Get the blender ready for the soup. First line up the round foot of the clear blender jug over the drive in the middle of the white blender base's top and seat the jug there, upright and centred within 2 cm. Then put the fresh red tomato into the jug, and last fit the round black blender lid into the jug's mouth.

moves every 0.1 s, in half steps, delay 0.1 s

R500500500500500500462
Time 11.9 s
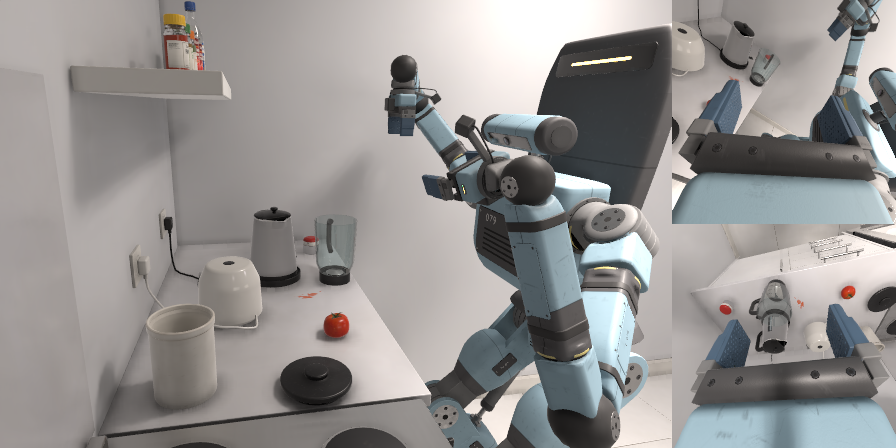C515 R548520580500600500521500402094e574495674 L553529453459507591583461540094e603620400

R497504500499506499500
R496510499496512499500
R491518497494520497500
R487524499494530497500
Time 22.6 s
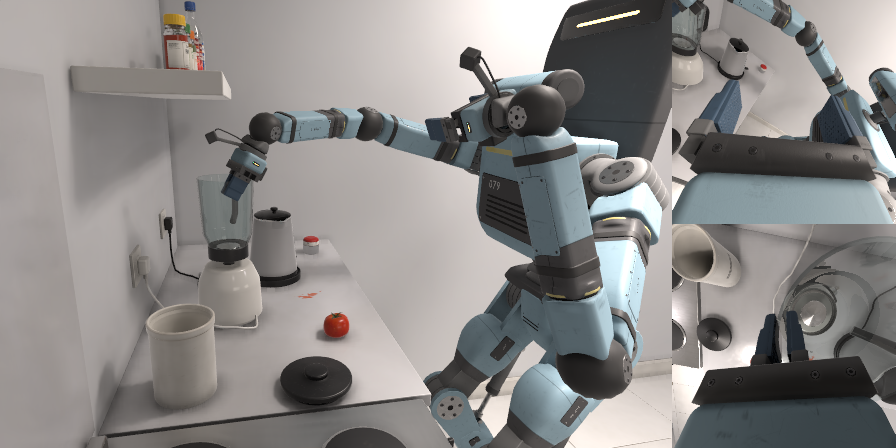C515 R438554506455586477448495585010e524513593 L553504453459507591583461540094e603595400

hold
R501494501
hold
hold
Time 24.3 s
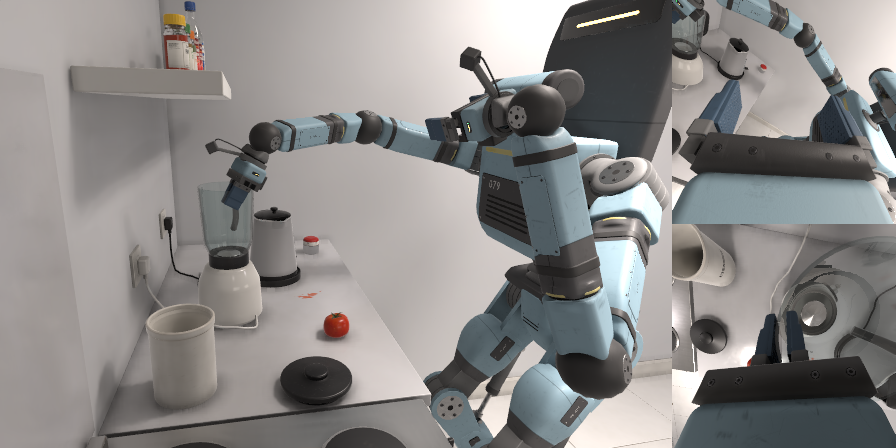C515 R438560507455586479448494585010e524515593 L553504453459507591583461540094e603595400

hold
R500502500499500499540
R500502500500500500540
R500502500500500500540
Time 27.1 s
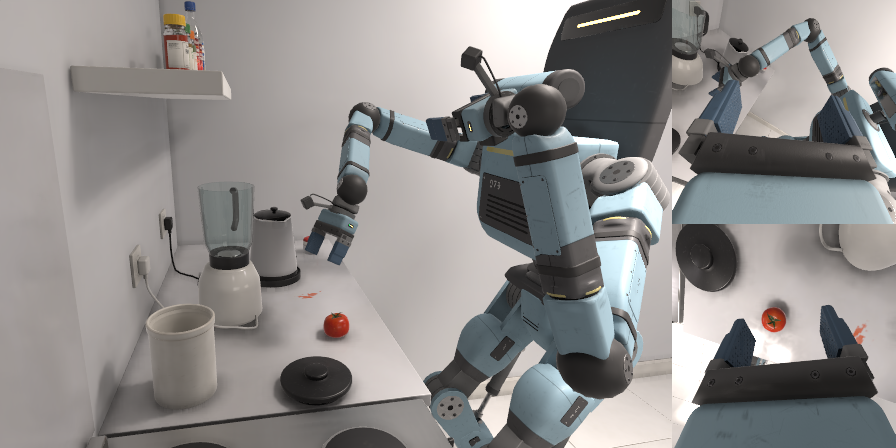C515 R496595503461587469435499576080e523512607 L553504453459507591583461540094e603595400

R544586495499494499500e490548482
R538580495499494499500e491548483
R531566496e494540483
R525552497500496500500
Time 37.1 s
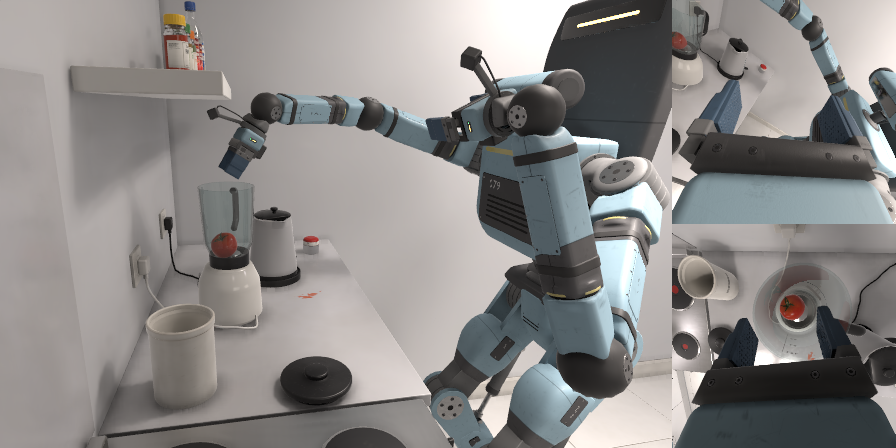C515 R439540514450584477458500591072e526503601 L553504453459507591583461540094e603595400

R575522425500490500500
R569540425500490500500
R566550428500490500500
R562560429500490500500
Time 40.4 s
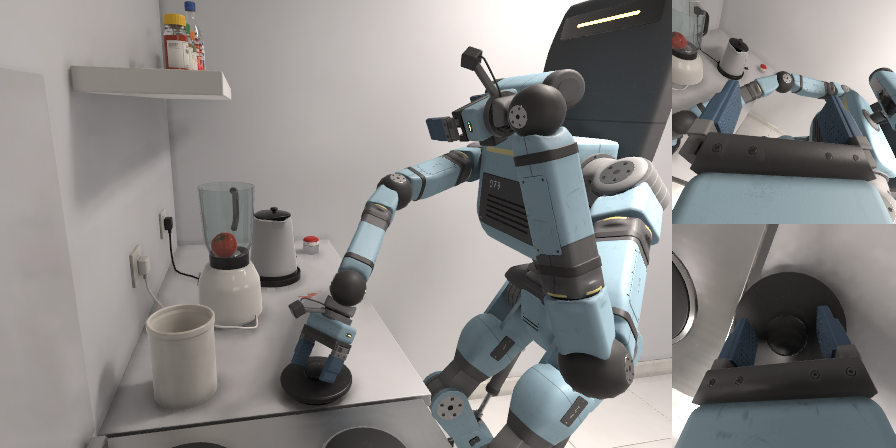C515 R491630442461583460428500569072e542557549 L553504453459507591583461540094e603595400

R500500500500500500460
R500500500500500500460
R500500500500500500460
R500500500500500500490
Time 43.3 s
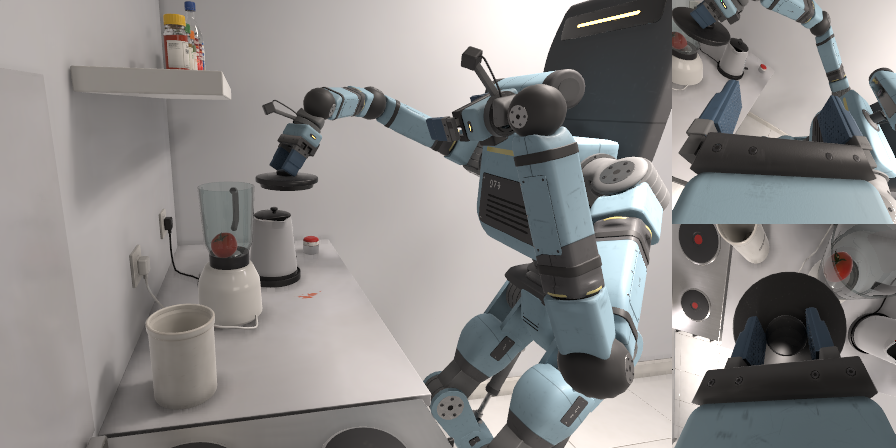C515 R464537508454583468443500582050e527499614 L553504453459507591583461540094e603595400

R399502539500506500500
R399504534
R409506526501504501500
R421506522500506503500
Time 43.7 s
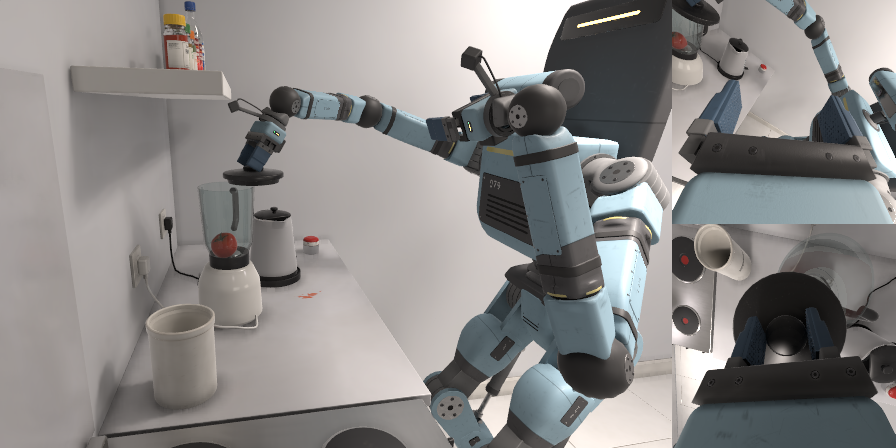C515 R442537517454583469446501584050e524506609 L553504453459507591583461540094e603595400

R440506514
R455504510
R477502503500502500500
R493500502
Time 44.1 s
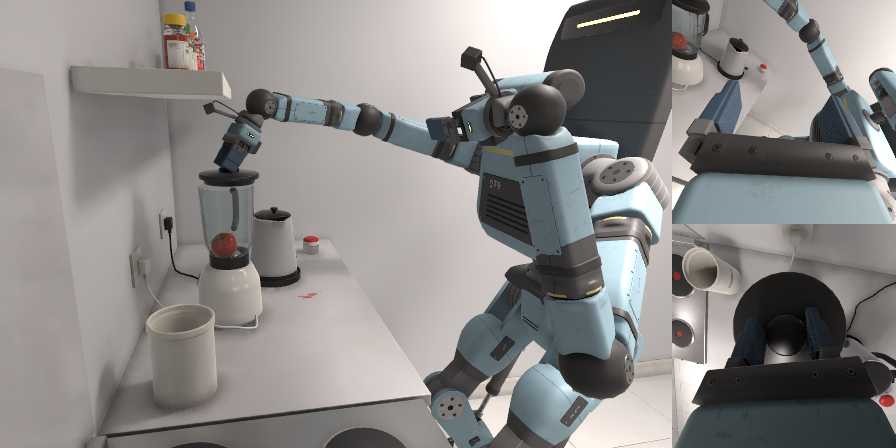C515 R430539520452583471448500585050e523511603 L553504453459507591583461540094e603595400

hold
hold
hold
hold
R499512499
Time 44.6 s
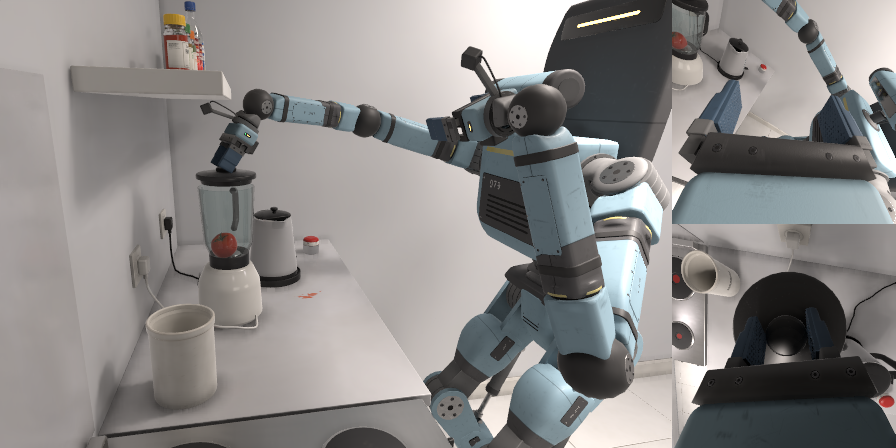C515 R430539520452583471448500585050e523511603 L553504453459507591583461540094e603595400

R499524499
R497532497
R496530499
R499530499
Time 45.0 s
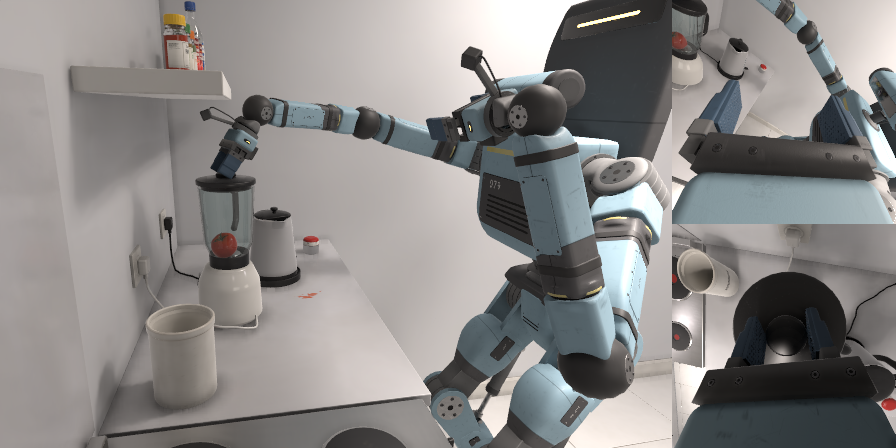C515 R429543520452583470448501585050e523513603 L553504453459507591583461540094e603595400

R497538497
R496534496
hold
hold
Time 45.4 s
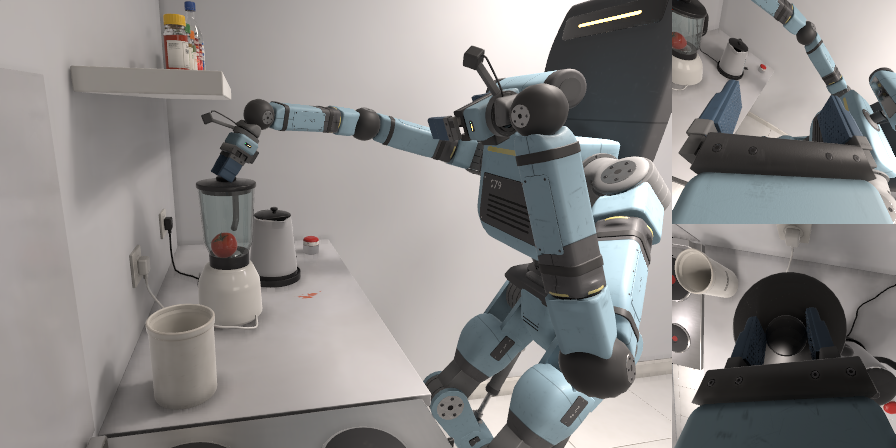C515 R430544520451582470448500585050e523514604 L554503453459507591583461540094e603595400

R497512497
R499498499
R500494500
hold
hold
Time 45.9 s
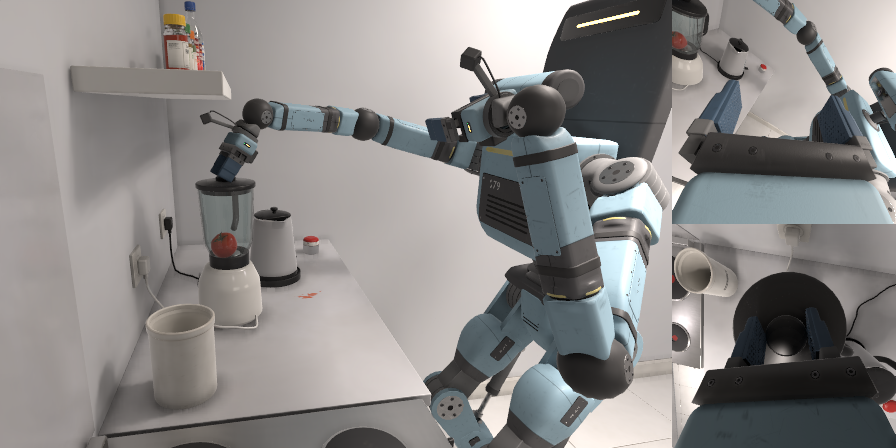C515 R429544520452583471448500585050e523513604 L553504453459507591583461540094e603595400

R503494500500500500538
hold
hold
hold
hold
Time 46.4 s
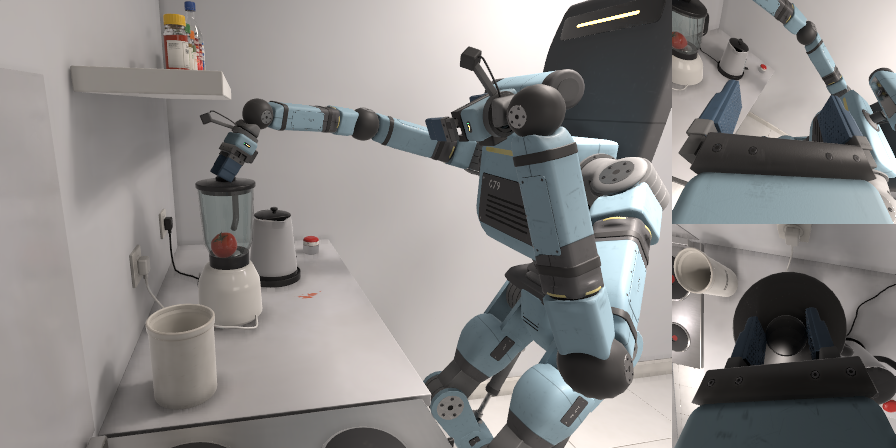C515 R429544520452583471448500586052e523513604 L553504453459507591583461540094e603595400

R501496501
hold
hold
R504502501e502492504
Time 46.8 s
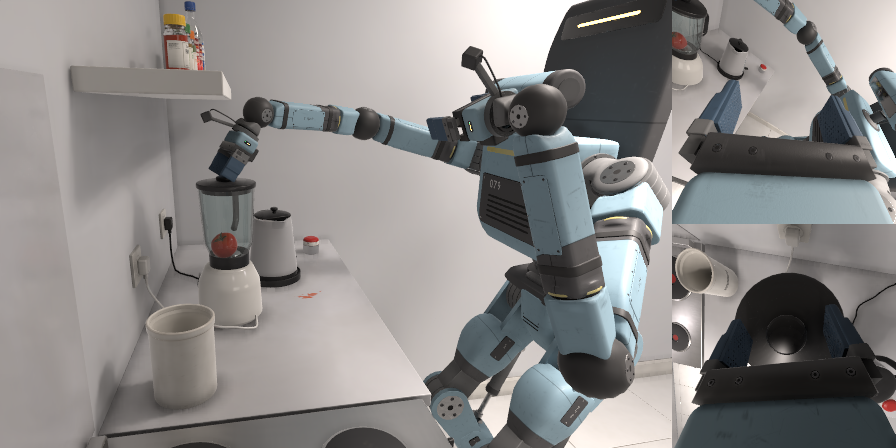C515 R429544520452583471448500585088e523513604 L553504453459507591583461540094e603595400

R526494514e504478537
R549486530e507466571
R573484548e512462597
R588486556e518464608
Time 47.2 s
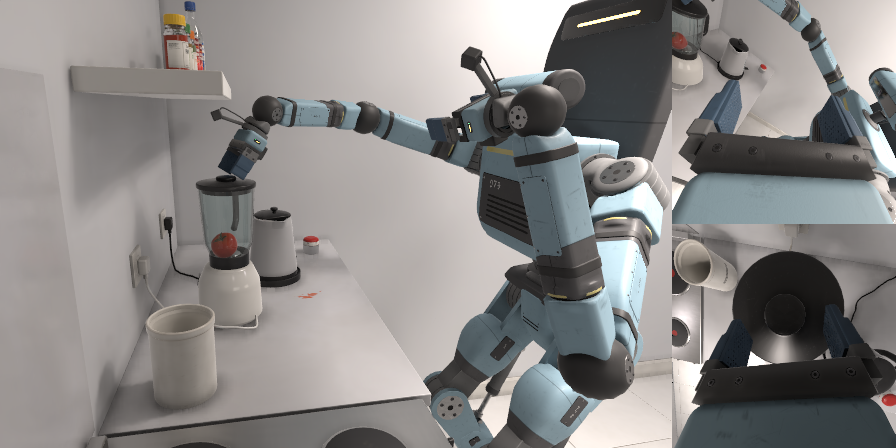C515 R439541526452583471448500586088e524506617 L553504453459507591583461540094e603595400

R590486556e524464603
R585488550e528468590
R572490544
R556494534
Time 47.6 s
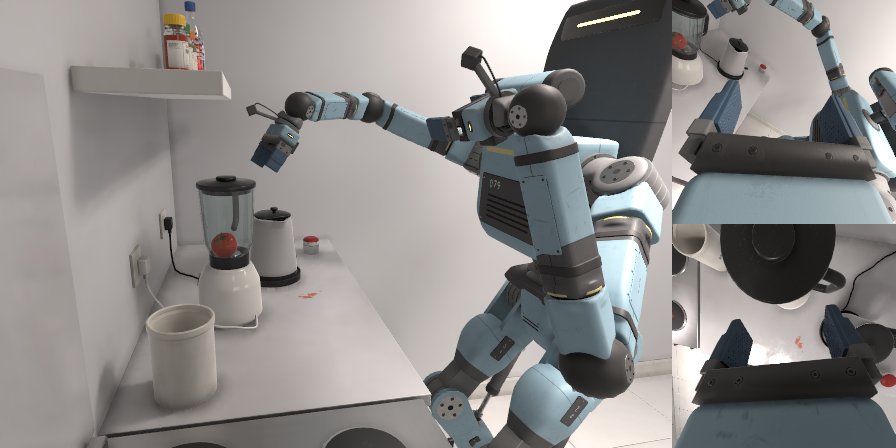C515 R458539537452582471448500586088e530499637 L554504453459507591583461540094e603595400

R530498518
R509500505
hold
R499500499
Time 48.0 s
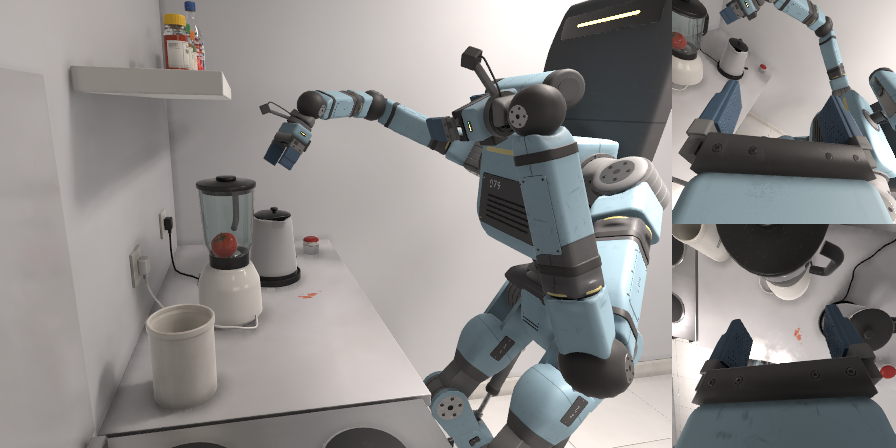C515 R462538540452583471448500586088e531499641 L553504453459507591583461540094e603595400

hold
hold
hold
hold
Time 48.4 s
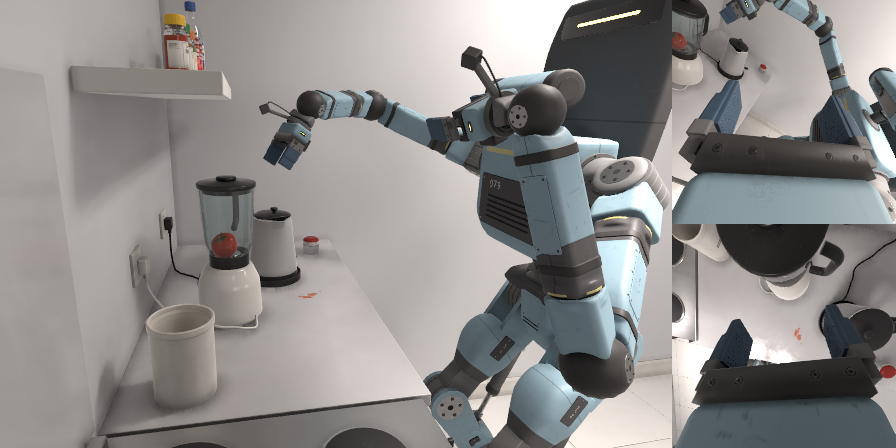C515 R461538540452583471448500586088e531499641 L553504453459507591583461540094e603595400

hold
hold
hold
hold
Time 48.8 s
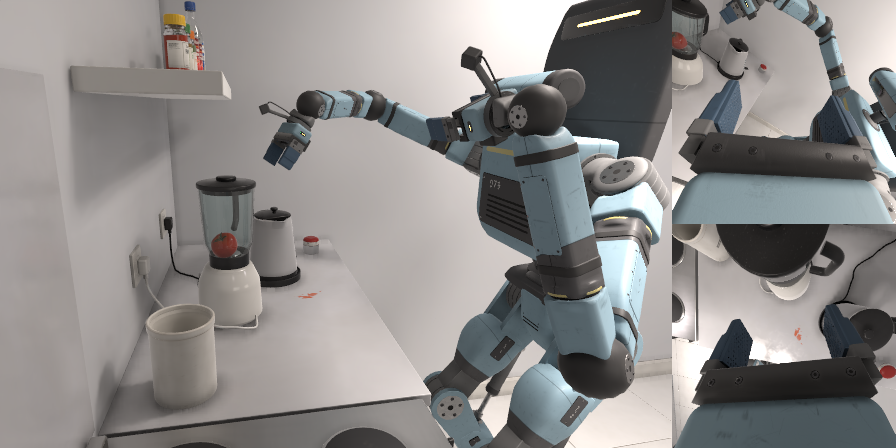C515 R461538540452583471448500585088e531499641 L553504453459507591583461540094e603595400

done
